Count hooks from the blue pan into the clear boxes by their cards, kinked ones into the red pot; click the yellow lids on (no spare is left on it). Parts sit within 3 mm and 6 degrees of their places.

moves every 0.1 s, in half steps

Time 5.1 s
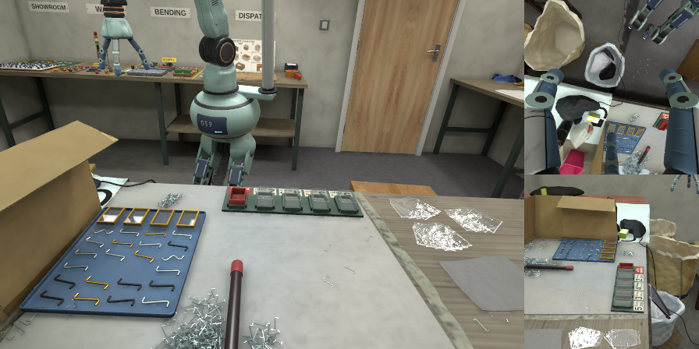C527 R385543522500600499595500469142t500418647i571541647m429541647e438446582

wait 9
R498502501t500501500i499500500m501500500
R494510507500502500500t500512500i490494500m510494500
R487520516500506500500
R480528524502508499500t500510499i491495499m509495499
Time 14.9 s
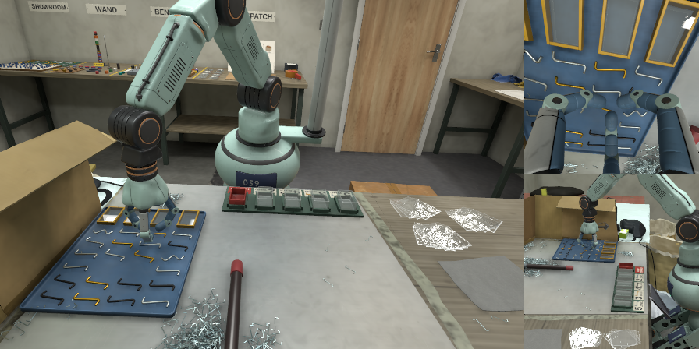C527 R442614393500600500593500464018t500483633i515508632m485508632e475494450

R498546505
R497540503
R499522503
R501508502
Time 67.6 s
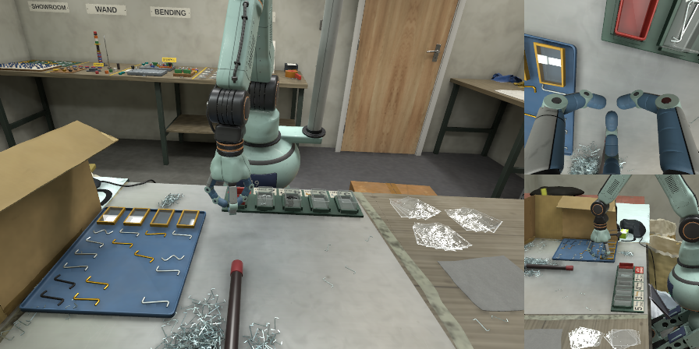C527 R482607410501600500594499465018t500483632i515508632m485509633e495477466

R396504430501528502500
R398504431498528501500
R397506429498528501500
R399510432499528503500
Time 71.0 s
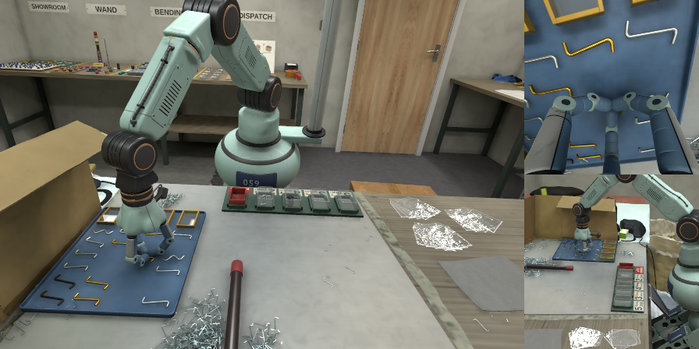C527 R442622383500600500573500432001t500492633i507503633m491505633e473504443

hold
R503486501501498502500
R508468503501492502500
R525450513500478500500
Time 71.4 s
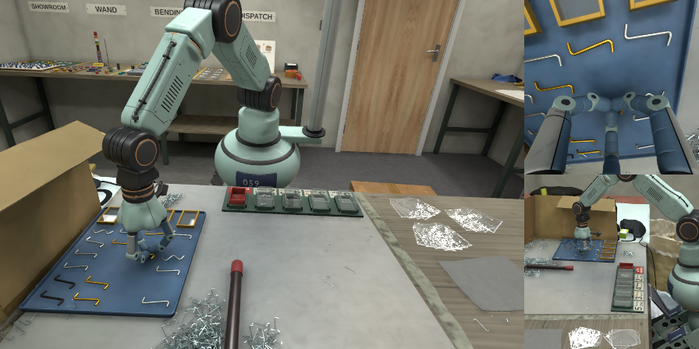C527 R443619384499600500575500434001t500492633i507503633m491505633e474501444

R550442524501464497500t500504496i494498495m508496495
R583456536502452499500
R612478548500444500500t500505496i493497494m509495494
R626490555500442500500
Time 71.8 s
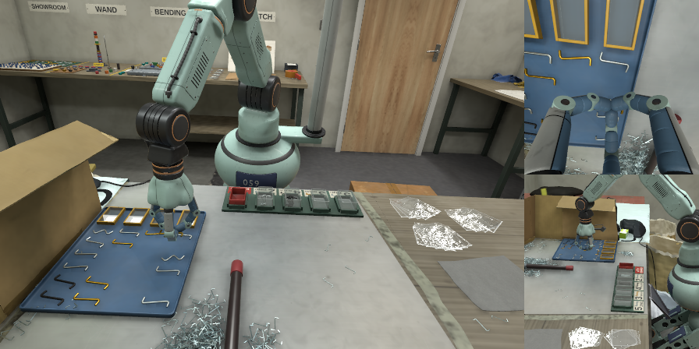C527 R460610391500600500593500463001t500492633i508503633m491505633e484489452

R625492553502444499500
R625494553501444497500
R625494553501444497500
R622494552502444499500
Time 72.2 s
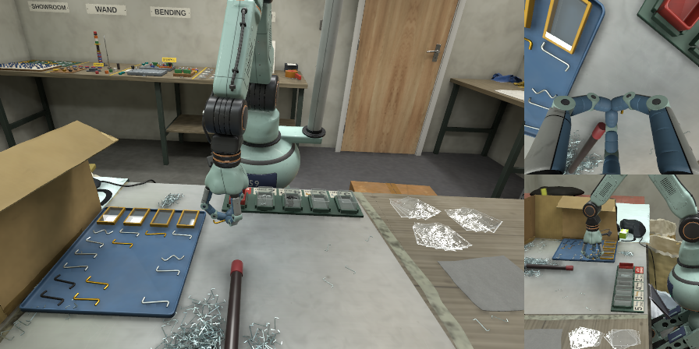C527 R487608403500600500600501505001t500492633i508502633m491505633e496481461

R625494553502444499500
R625494553501444497500
R624494551501444497500
R623496554501444497500
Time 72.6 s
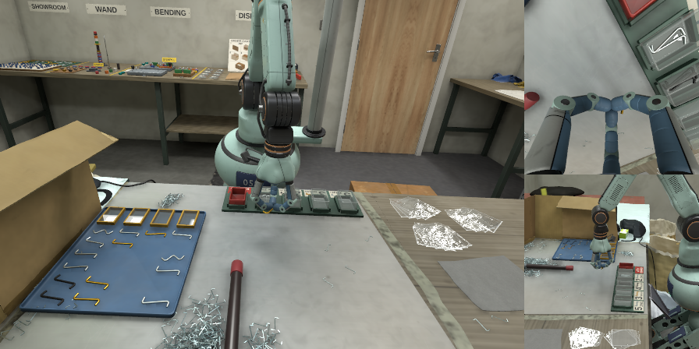C527 R511607414499600500591501542001t500492633i508502633m491505633e505476468

R623496558502442499500
R611498572502442499500
R596502587501444497500
R573510593501448497500
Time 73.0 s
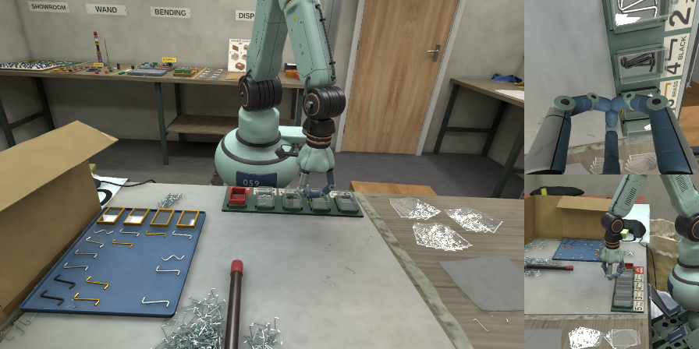C527 R539607432499600500560501580001t500492633i508502633m491505633e512473474

R545518585501458497500
R523528553501476497500
R509534520502490499500
R503524503502498499500
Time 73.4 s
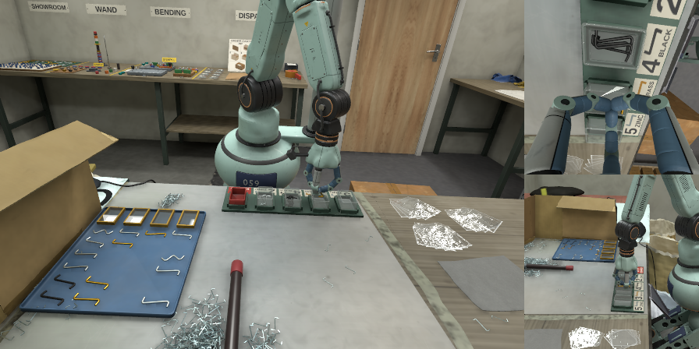C527 R545612444500600500542501591001t500492633i508502633m491505633e516474475

hold
hold
hold
hold
Rt500504497i494498495m507496495
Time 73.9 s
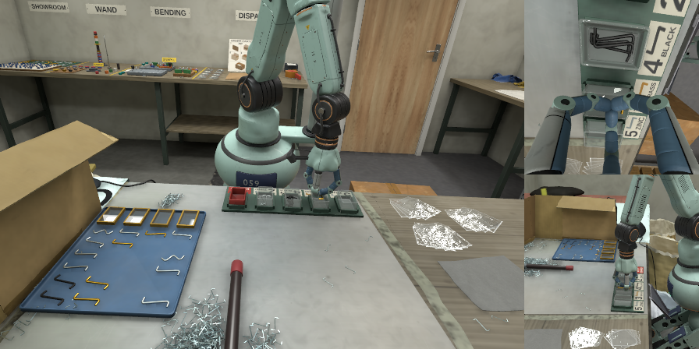C527 R545613444500600500542500591001t500492633i508502633m491505633e516474474

Rt500499498i499501497m502499497
Rt500494499i505505499m496502499
Rt500492500i507506500m494504500
Rt500492501i507506501m493504501
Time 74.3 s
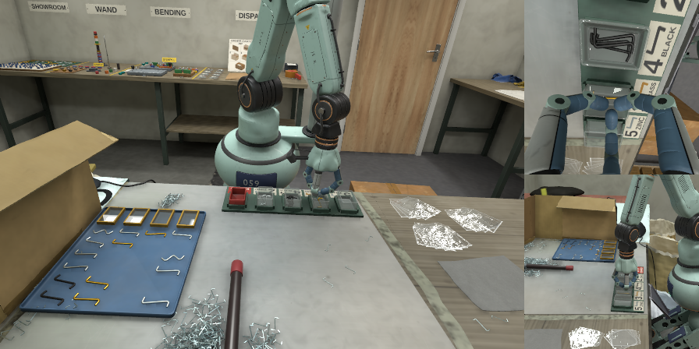C527 R545613444500600500542500591009t500487632i511506631m489506631e516474474

Rt500496501i504503501m496503501
Rm499501501
hold
hold
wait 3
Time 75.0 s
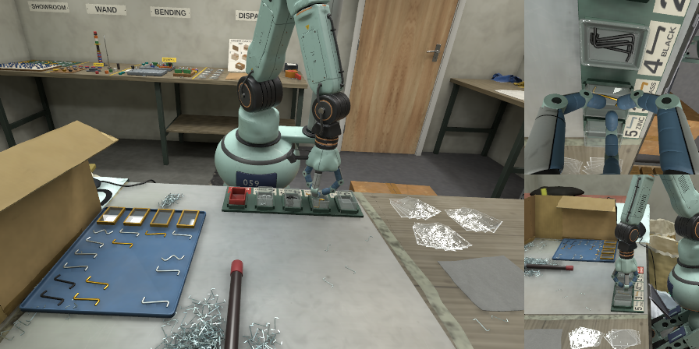C527 R546613444500600500542500591018t500483633i515509632m486508632e516474474

R500490500
R498470501
R476460491500510500500
R439468474500524500500
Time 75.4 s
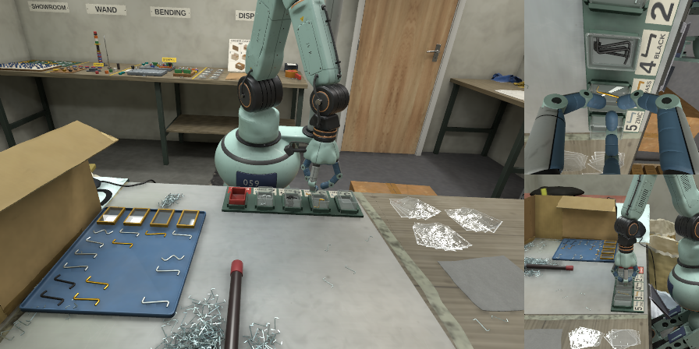C527 R544608443500600500545500589018t500483633i515509632m486508633e512472478

R406482460500536500500
R386494453501546502500
R378502450501550502500
R373504448499550503500
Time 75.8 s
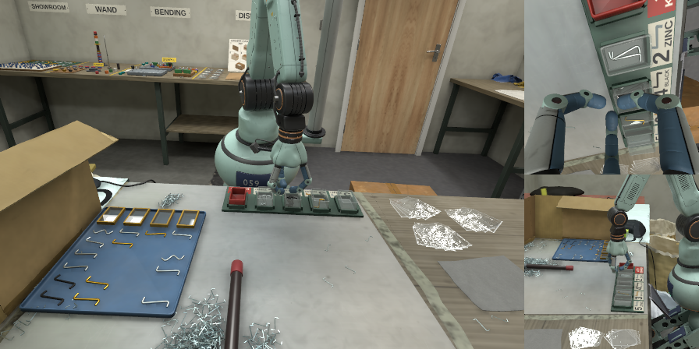C527 R517606432501600500574499567018t500483633i515509632m486509633e505471479

R375504447499550503500
R375502447499550503500
R373502448499550503500
R373504448501552502500
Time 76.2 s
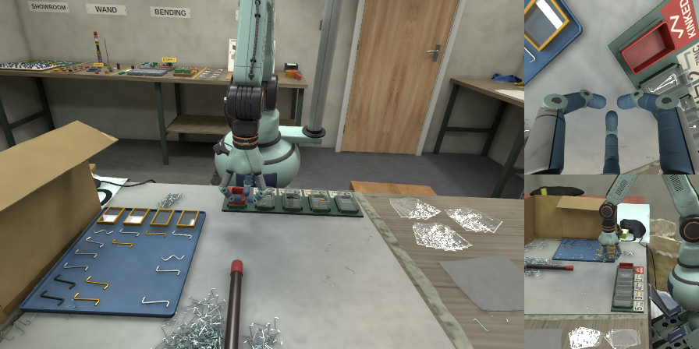C527 R490606420501600500594499535018t500483633i515509632m486509633e498473473

R373504448501552502500
R371504444499550503500
R372504446499550503500
R373504448499550503500
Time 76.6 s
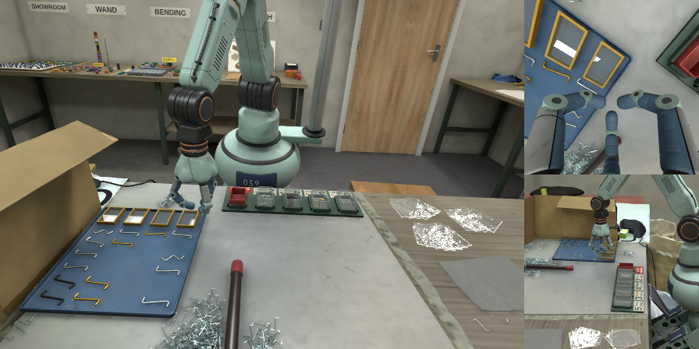C527 R466607410501600500600499503018t500483633i515509632m486509633e488479464

R373506448499550503500
R375508447499552503500
R383514450501548502500
R396520456501542502500
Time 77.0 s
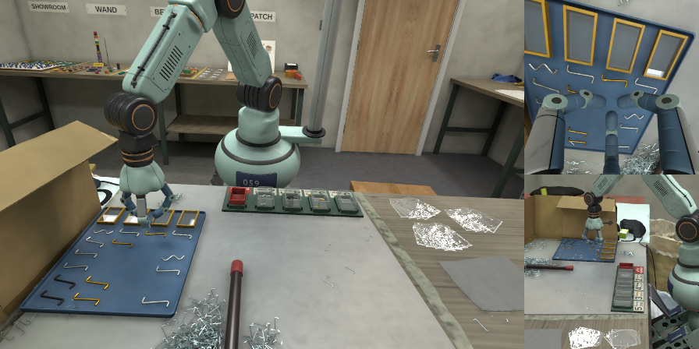C527 R439608399501600501594499466018t500483633i515509632m486509633e475490455

R420522465499534503500
R447518477499524503500
R471512489499512503500
R487506495
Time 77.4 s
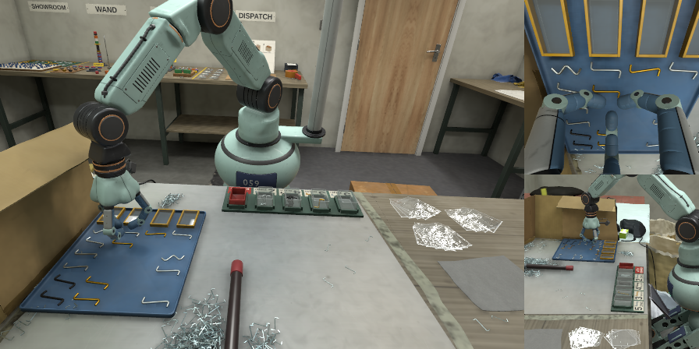C527 R426612393500600500586500449018t500483633i515509632m486509633e467498450

R497502499
hold
hold
hold
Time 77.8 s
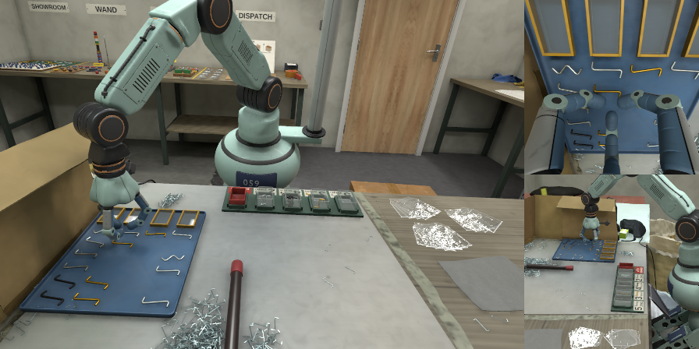C527 R426612393500600500586500449018t500483633i515509632m486509633e467498450

R501522502
R500542504
R500548504
R500540504
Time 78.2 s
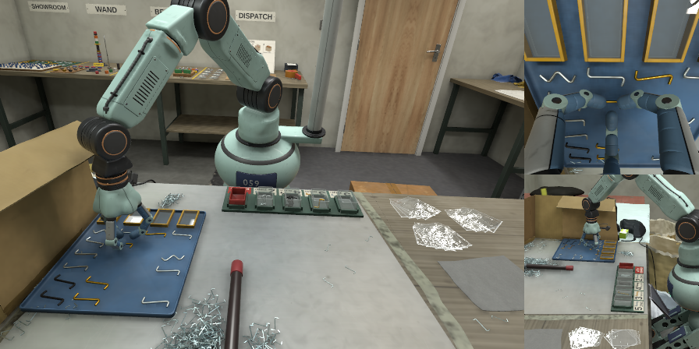C527 R426619394500600500586500449018t500483633i515509632m486509633e466501448

R501522502
hold
hold
Rt500506500i496497500m504497500
hold
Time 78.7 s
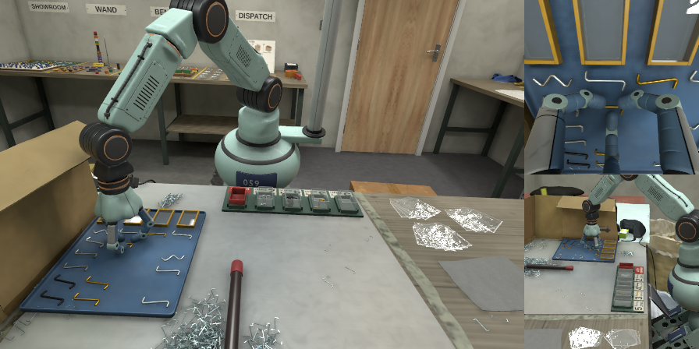C527 R426622394500600500586500449016t500484633i514508632m486508633e465503447

Rt500505500m504497500
Rt500505500i496498500m505498500
Rt500504500i496498500m505498500
Rt500505500i496498500m505498500
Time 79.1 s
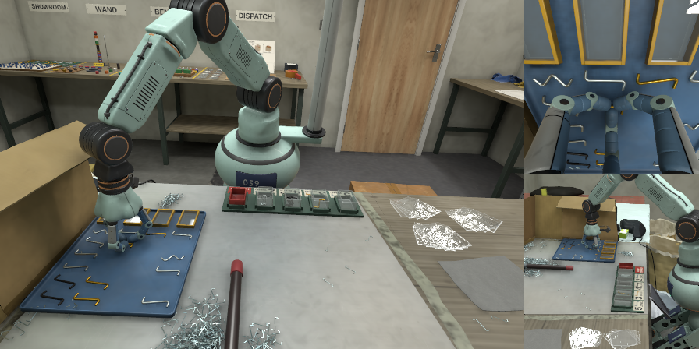C527 R426622394500600500586500449004t500491633i510505633m491505633e465503447

Rt500505500i495498500m500500499
Rt500505499i494497499m500500499
Rt500502498i497499498m503498498
Rt500503497i496498496m506495496
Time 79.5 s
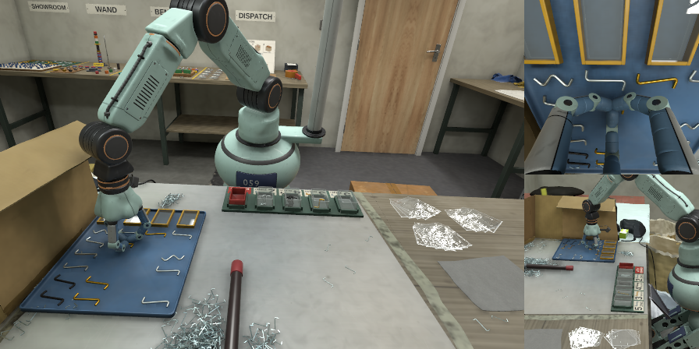C527 R426622394500600500586500449001t500493634i507504634m491506633e465503447

Rt500503496i496498495m507495495
Rm507496496
Rt500504497i495498496
Ri494498496m507495496
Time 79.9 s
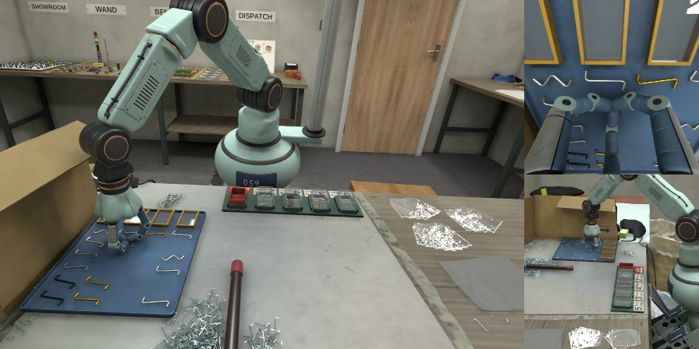C527 R426622394500600500586500449001t500493633i508503633m491506633e465503447

Rt500505496i494498495m508495495
R500498500
R503486501500498500500t500506496i493497494m509494494
R508470503500494500500
R524452509500484500500
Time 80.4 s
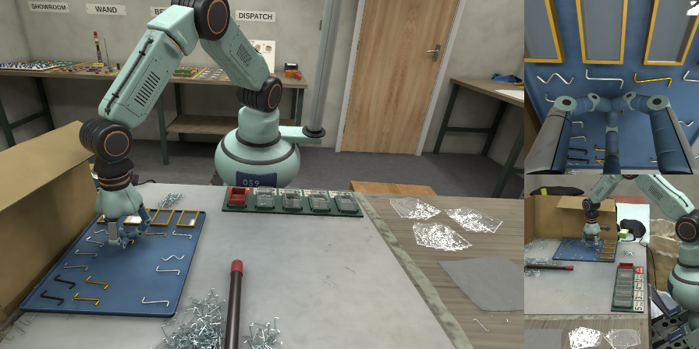C527 R427619394500600500587500451001t500493633i508503633m492506633e466500448

R548442516500472500500
R584458523500462500500
R614478532499456498500
R623490534501456497500t500503497i495499496m506496496
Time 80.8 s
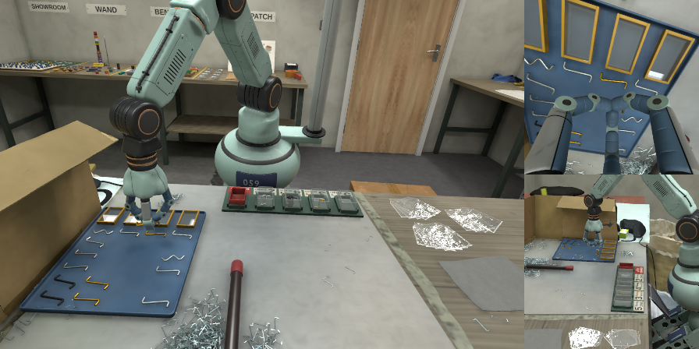C527 R444610399500600499597500476001t500493633i508503632m492506633e477489455

R629494536502456499500
R631496535502456499500
R631494535502454499500
R628494534499454498500t500505497i493498496m507495496
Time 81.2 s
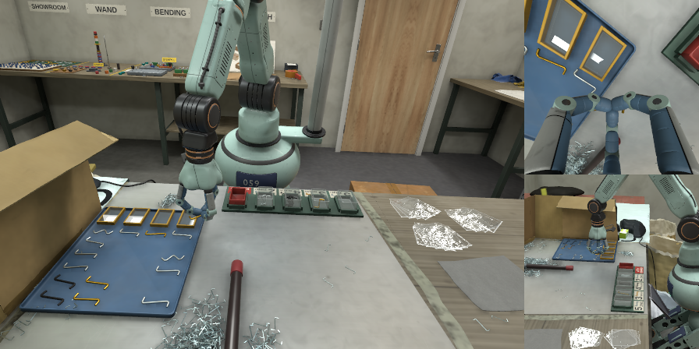C527 R472609407499600500600501510001t500493633i508502632m492506633e490480462

R626494535499456498500t500506496i493498495m508494495
R628494534501456497500
R631496535501454497500
R630496533502454499500t500504497i495499496m506496496
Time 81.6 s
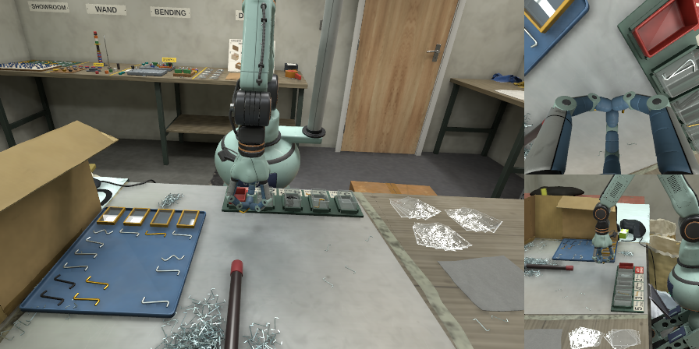C527 R500608415499600499591501542001t500493633i508502633m492506633e500476468

R630494533502456499500
R629494536501456497500
R627496541501454497500
R613500560501452497500t500505497i494499496m507495496
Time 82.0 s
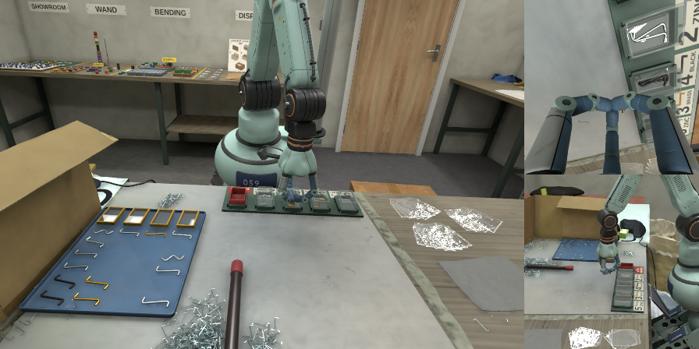C527 R528606424499600500571501571001t500493633i508502633m492506633e509474472

R597504578501454497500t500505496i493498495m508494495
R571510585501460497500t500504497i495499496m506496496
R548520582501466497500
R524528551502480499500
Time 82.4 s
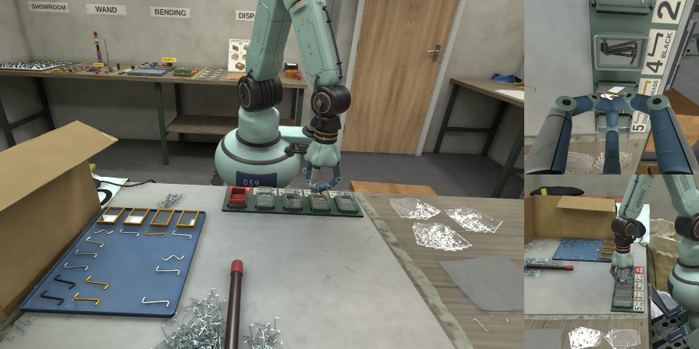C527 R544609442500600499546501589001t500493633i508502633m492506633e514472477

R508532518
R502522504
R500508500
hold
